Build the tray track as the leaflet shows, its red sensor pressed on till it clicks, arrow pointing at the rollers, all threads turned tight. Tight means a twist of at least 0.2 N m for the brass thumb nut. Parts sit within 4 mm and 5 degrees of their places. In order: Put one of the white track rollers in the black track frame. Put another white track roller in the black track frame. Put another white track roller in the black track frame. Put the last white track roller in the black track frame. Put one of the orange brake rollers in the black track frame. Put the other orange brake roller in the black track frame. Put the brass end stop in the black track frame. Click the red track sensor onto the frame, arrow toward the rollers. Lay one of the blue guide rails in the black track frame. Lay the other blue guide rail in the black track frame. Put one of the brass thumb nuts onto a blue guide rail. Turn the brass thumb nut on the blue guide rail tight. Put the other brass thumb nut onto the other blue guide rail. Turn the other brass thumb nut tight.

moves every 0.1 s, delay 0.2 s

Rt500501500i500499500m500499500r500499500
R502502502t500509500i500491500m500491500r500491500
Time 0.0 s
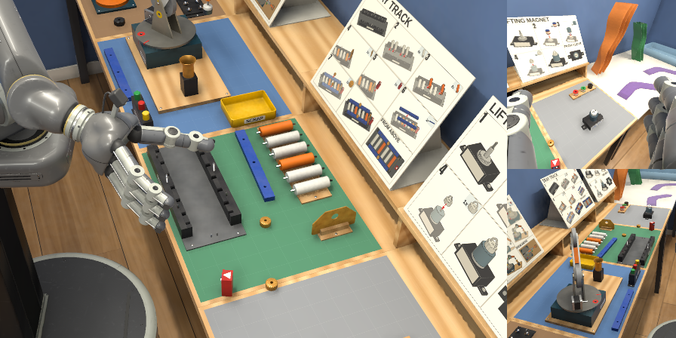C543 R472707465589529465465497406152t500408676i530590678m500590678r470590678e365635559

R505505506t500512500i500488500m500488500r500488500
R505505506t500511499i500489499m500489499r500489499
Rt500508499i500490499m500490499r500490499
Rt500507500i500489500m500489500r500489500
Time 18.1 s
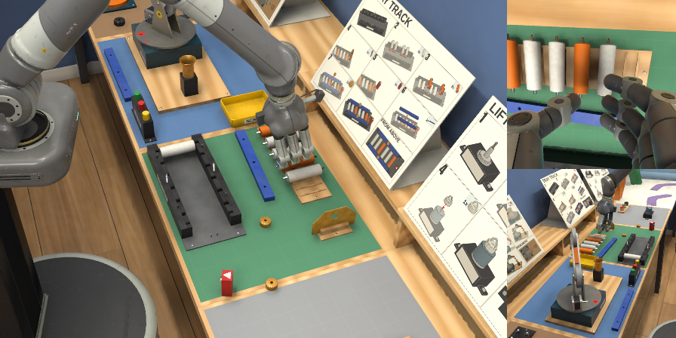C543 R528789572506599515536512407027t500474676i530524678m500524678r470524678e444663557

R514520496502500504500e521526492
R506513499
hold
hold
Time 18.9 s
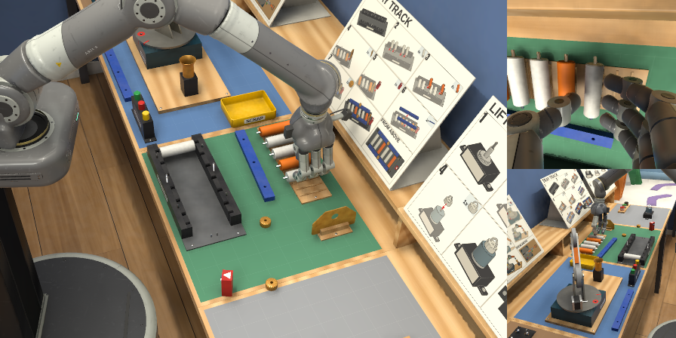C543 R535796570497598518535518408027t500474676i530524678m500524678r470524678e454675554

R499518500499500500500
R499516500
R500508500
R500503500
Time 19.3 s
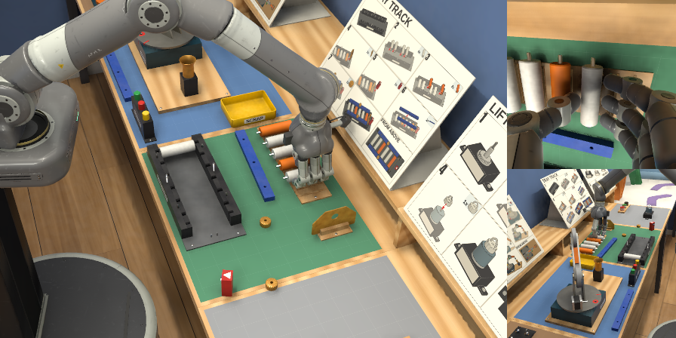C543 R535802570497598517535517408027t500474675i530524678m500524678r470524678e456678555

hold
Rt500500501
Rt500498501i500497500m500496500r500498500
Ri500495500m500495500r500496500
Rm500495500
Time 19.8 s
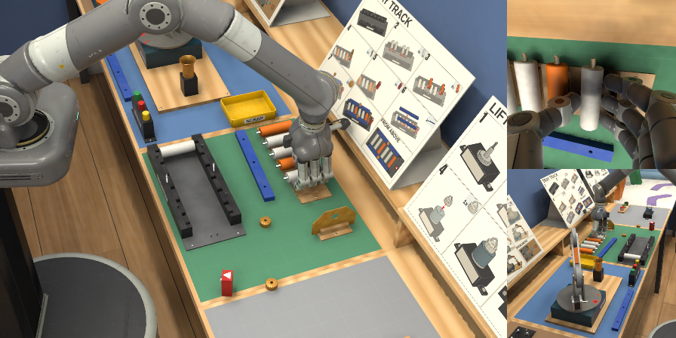C543 R535803570497598517535517408026t500474676i530524678m500523678r470523678e456678554

Rt500499500i500495500m500499499r500496500
Rt500501500i500499500m500499499r500501500
Rt500509498i500497499m500495499r500497499
Rt500517494i500493497m500491497r500493497
Rt500523491i500488496m500487496r500488496
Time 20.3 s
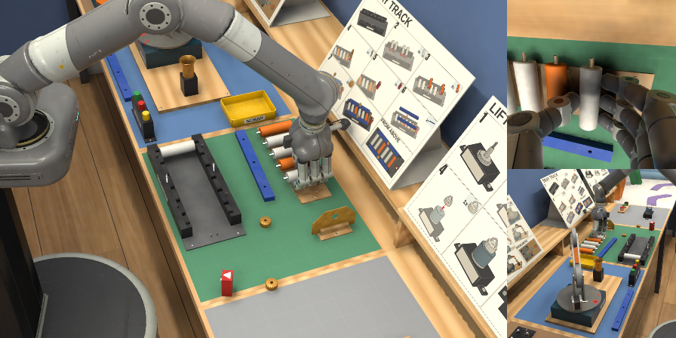C543 R535803570497598517535517408024t500473676i530520678m500521678r470521678e456678554

hold
R500498500r500488496
R500495500i500488496m500487496
R500489500
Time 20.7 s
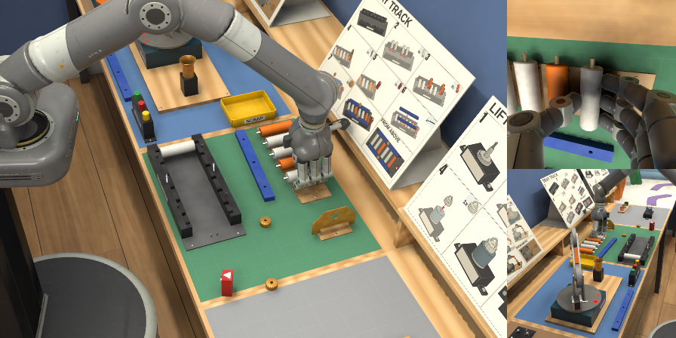C543 R535803570497599517535517408021t500476675i530520678m500520678r470520678e456678555

R499483500
R492477501500501497500
R482474502499501494500
R474477503497501490500
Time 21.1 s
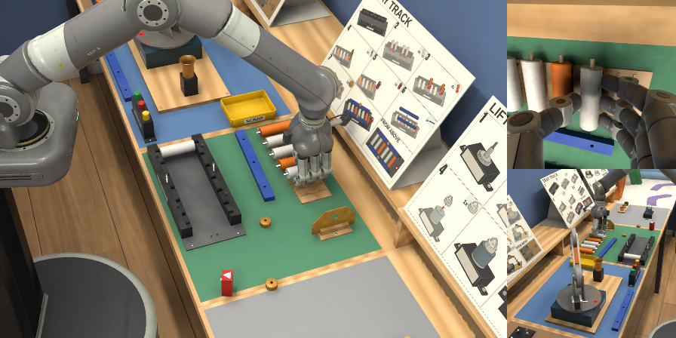C543 R534798570498599517535517408021t500476675i530520678m500520678r470520677e452673555

R469483504496501486500
R467489505496501484500
R467491503495501484500
R464492504495501484500
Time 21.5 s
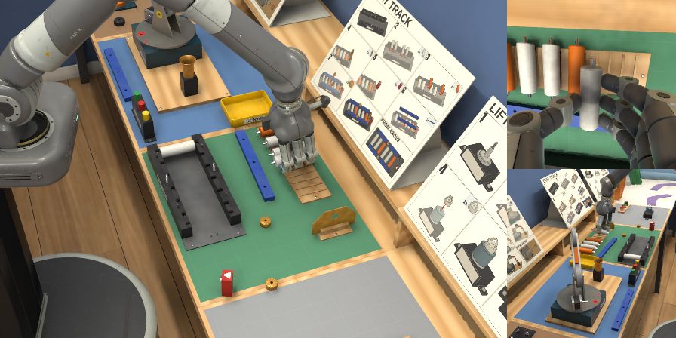C543 R523789572516598513536506407021t500476675i530520678m500520678r470520677e435655557

R459492506496501485500
R453493505498501491500
R450494505500500499500
R451496505500500505500
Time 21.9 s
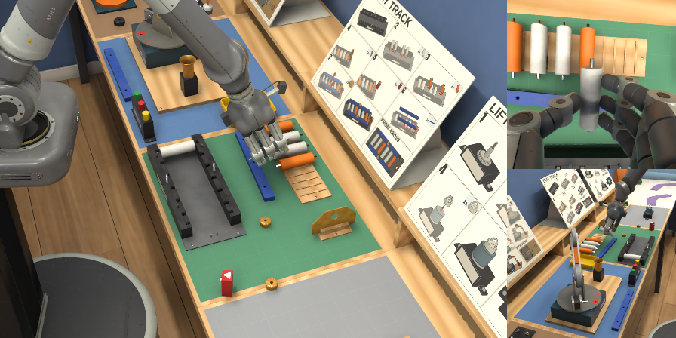C543 R509786573537593507534494406021t500476675i530520678m500520678r470520677e420646561

R452498506500499509500
R458500505501499514500
R465501504503499518500
R471502503504498519500
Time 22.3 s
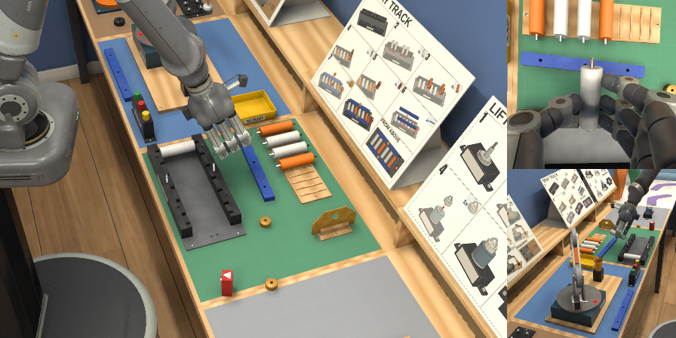C543 R485784576531595507535496406021t500476675i530520678m500520678r470520677e404639561

R472503503504498518500
R467509504504499516500
R463515504505499512500
R472521503504499508500
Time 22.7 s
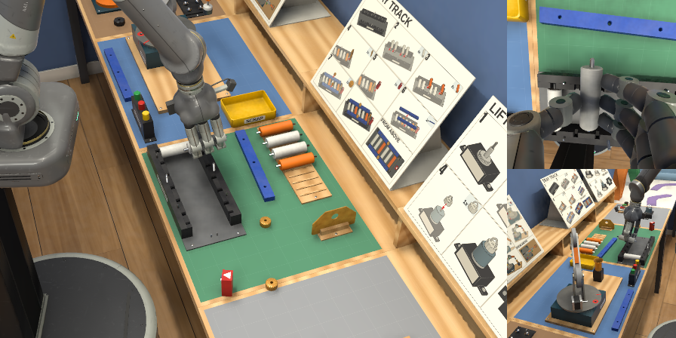C543 R470785578506599513536510407021t500476675i530520678m500520678r470520677e406639559

R486523501
R496516501
R499505500
hold
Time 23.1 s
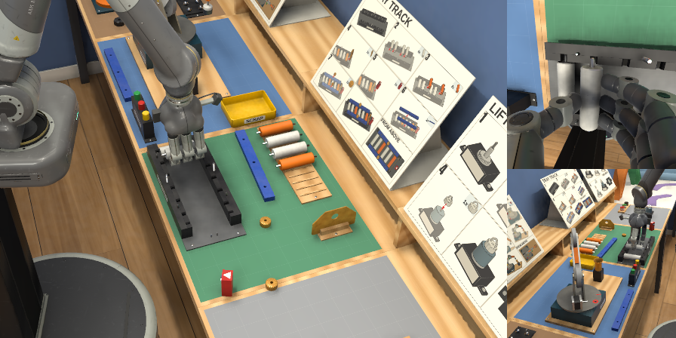C543 R460793579497599517535517408021t500476675i530520678m500520678r470520677e411641559

hold
hold
hold
R500505500
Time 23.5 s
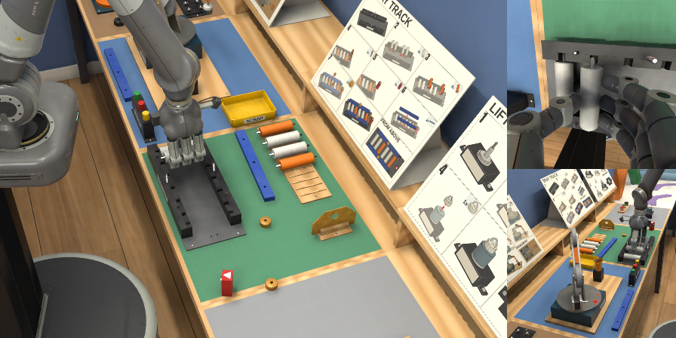C543 R460795579497599517535517408021t500476675i530520678m500520678r470520677e412642559

R500510501501501501500
R500512501
R500510500
R499508500
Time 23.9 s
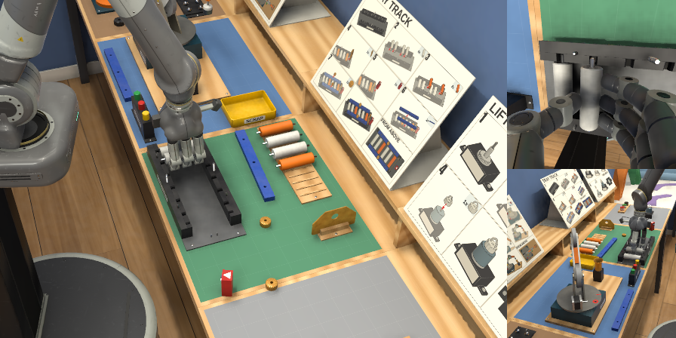C543 R460797579496598517534518408021t500476675i530520678m500520678r470520677e416643559

R500507500
hold
R500501500
hold
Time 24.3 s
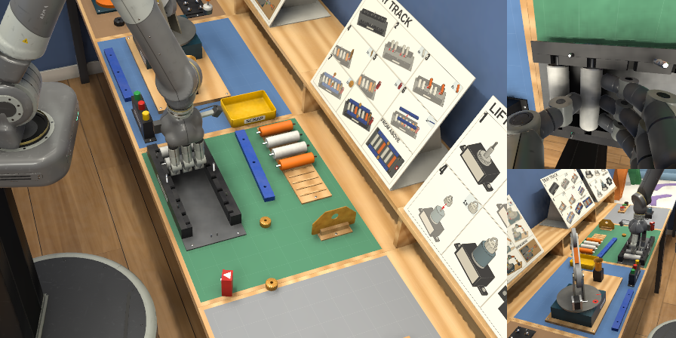C543 R460801579496598518534518408021t500476675i530519678m500520678r470520678e418645558

hold
Rt500511496i500494498m500494498r500494498
Rt500501500i500499500m500499500r500499500
Rt500498500i500502500m500501500r500502500
Rm500502500
R500495500m500501500
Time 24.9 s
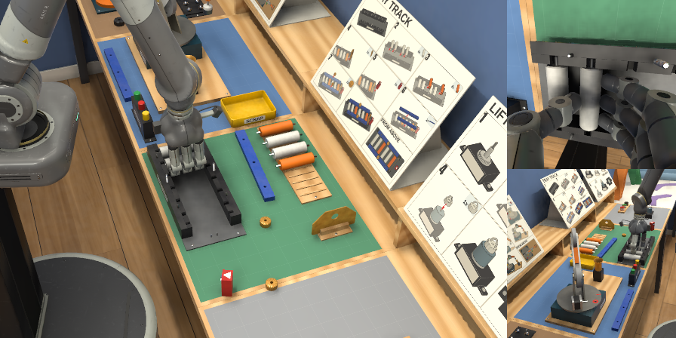C543 R460801579496598518534518408023t500474675i530520678m500521678r470521678e418645558

R500483500
R508475502499500498500
R524473505497500495500t500501500i500502500m500502500r500501500
R535479508496500491500
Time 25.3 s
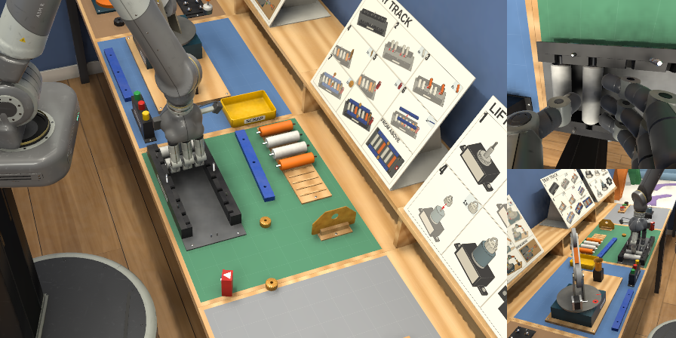C543 R461794579498598517534517408025t500474675i530522678m500522678r470522678e412642559

R537488508495501487500r500502500
R535493507496502483500t500500501
R534496508498501481500i500501500
R537499508499501482500
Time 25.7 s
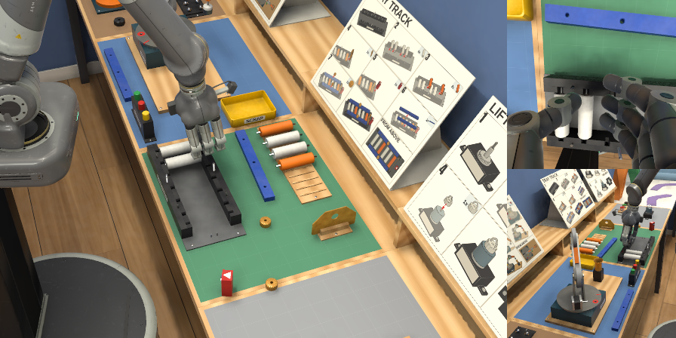C543 R475788582512599511535506407026t500474675i530523678m500524678r470523678e409641562

R544500509500501485500
R550501510502500493500
R551502508502499504500e537518496
R548503507503499512500
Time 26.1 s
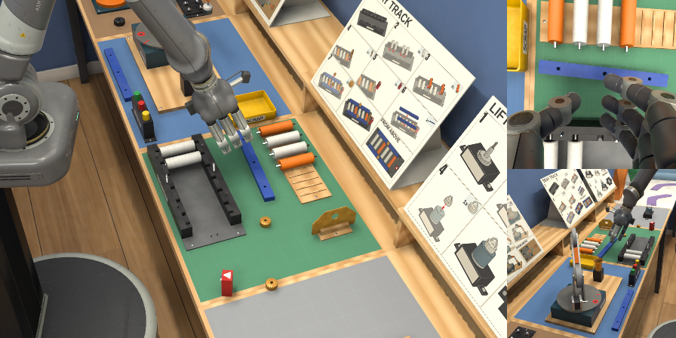C543 R496787587534593511535498406027t500474676i530524678m500524678r470524678e415644565

R542504507503499516500
R538505506503498517500
R537506506503498517500
R534509505503499514500
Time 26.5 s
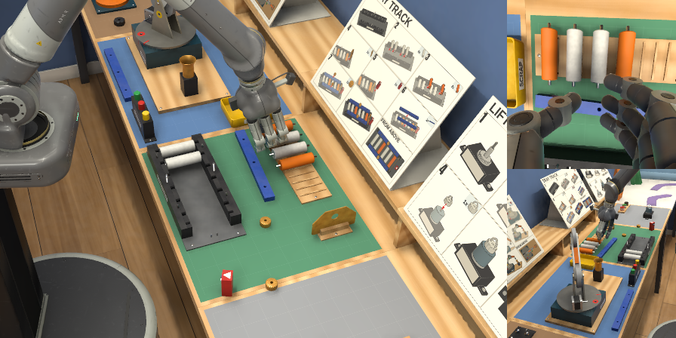C543 R515789590512598515536510407027t500474676i530524678m500524678r470524678e434656564

R527514504502499508500
R517515503501499503500
R508508502501500501500
hold
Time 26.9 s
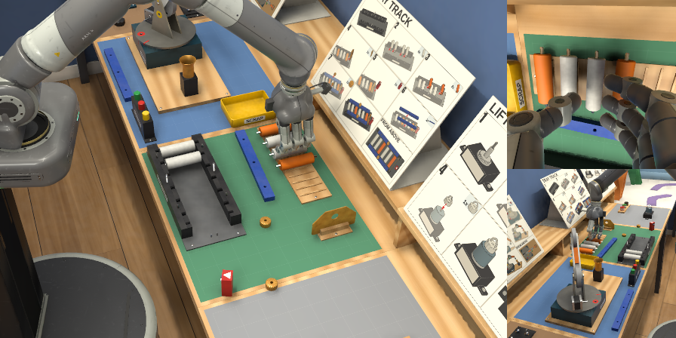C543 R527795592497598518535517408027t500474676i530524678m500524679r470524678e449670565

hold
R499500500
R499503500
R498508501499500499500
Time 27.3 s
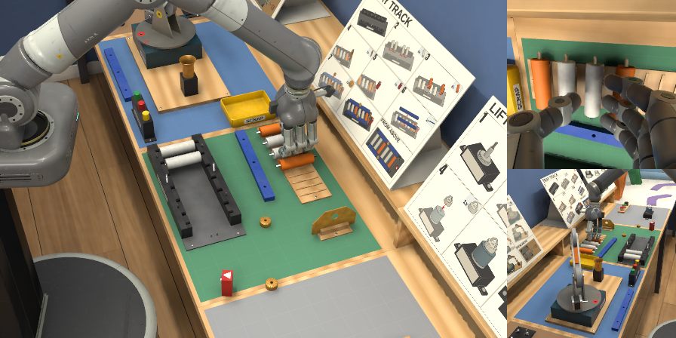C543 R527795592497598518535518408027t500474676i530524678m500524678r470524678e449670565

R498511501
R499510499
R502506495
R504501489r500501501
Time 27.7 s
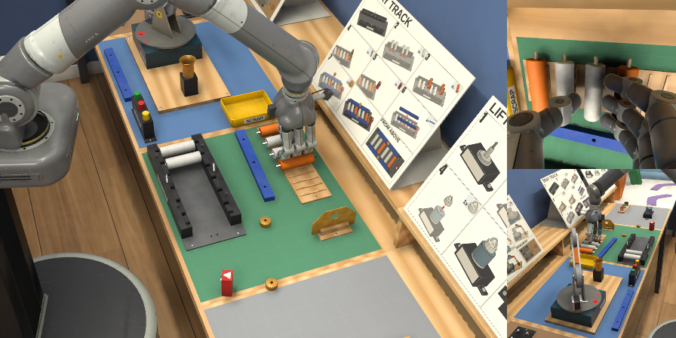C543 R527799592498598517535517408026t500474676i530524678m500523678r470523677e450672565

R505500484
R506499481m500503500r500504502
R507497481m500505501
R505493486i500504501m500506501r500508503
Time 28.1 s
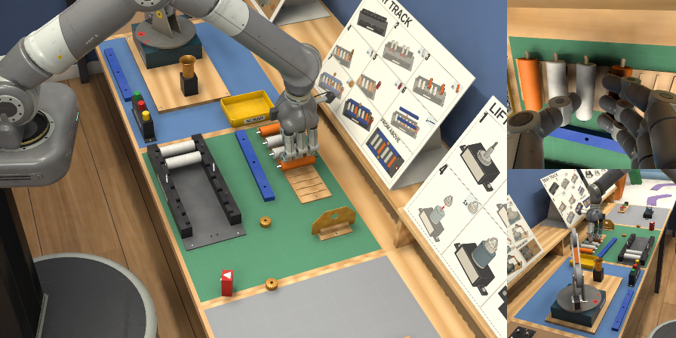C543 R528797587498599517535517408023t500474676i530521677m500520677r470519676e451672563

R500491498i500502501m500506502r500508503
R494495516m500502501r500504501
R490505524m500499500r500499499
R493516519i500499500
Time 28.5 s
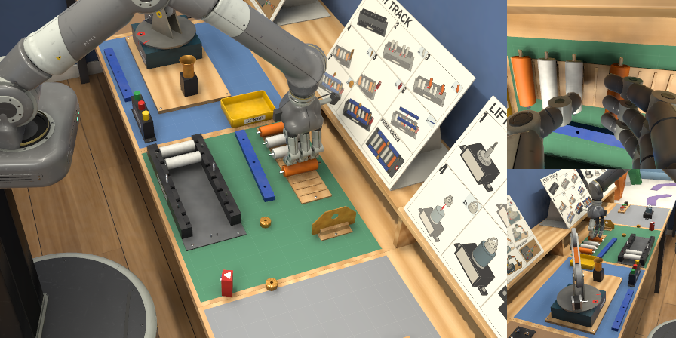C543 R529794586498598517535517408029t500474676i530525678m500526679r470527679e450670563

R497520508r500498499
R499518502
R500512501
hold
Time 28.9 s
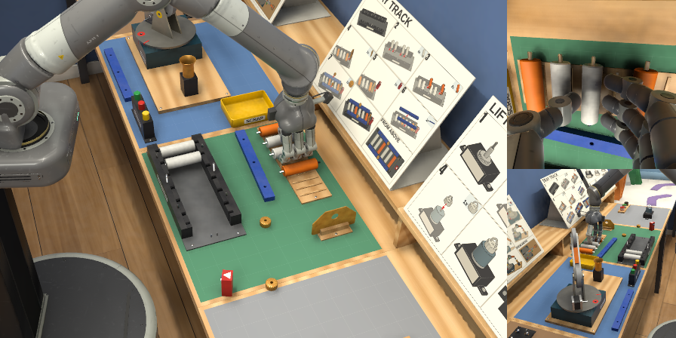C543 R526802592498598517535517408027t500474676i530524679m500525678r470525678e451673566

R500502499t500499500
hold
hold
Rt500499500i500494499m500495500r500496500
Rt500500501
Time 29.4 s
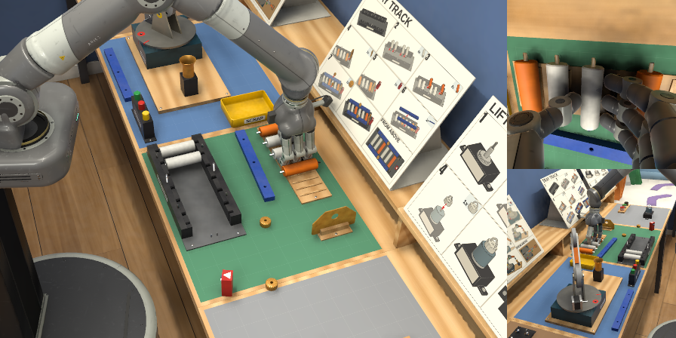C543 R527803592498598517535517408026t500475676i530524679m500524678r470523678e452674566

Ri500494500m500495500r500496500
Rt500503499i500499500m500499500r500500499
Rt500512495i500496498m500496498r500497498
Rt500521491i500492496m500492496r500492497
R499500500t500523491i500489496m500489496r500489497
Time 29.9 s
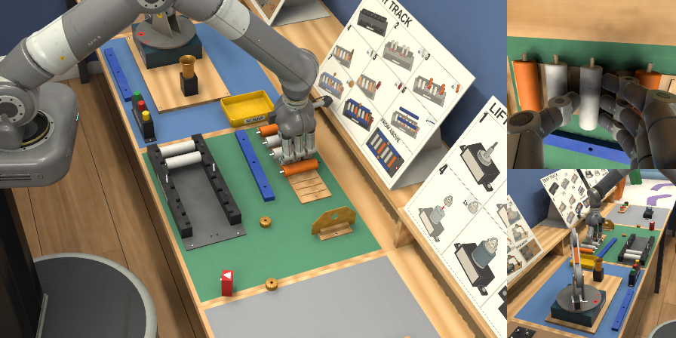C543 R527803592498598517535517408024t500474676i530521679m500521678r470521678e452674566

R500497500
R500492500
R500486500t500520492i500488496m500488496r500489496
R496480498500500499500
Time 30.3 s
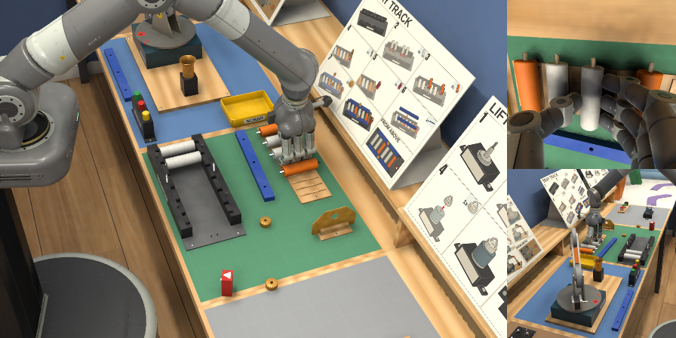C543 R527802592498598517535517408021t500477675i530521678m500521678r470521678e451673566

R487474493499500496500
R479473488498501491500
R473479486498501486500
R470486485497501484500
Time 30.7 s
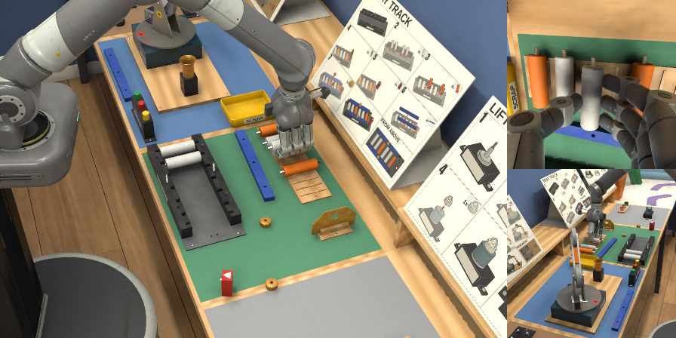C543 R523793590503599516536514408021t500477675i530521678m500521678r470521678e442662565

R469490485496502483500
R467491484496502484500
R462492481496501486500
R458493477496501491500
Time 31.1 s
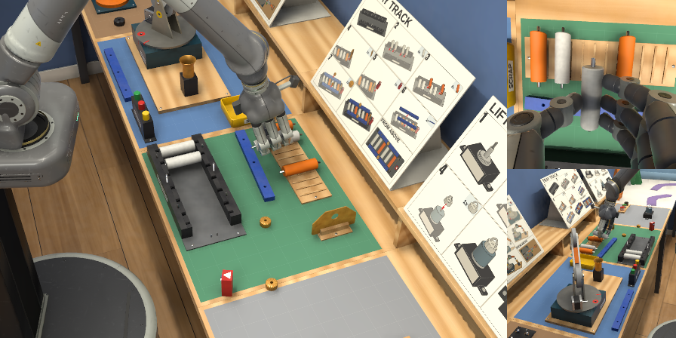C543 R510787583527595512535501406021t500477675i530521678m500521678r470521678e422648563

R456495475497501499500
R458497474498500507500
R464499476500499514500
R470501480502499518500
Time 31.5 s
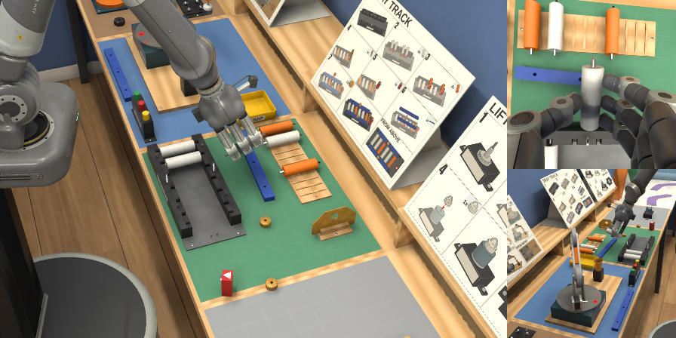C543 R492784573536593507534494406021t500477675i530521678m500521678r470521678e407640560

R475503483504499519500
R475505483505498518500
R471511480506498516500
R471517481506499513500
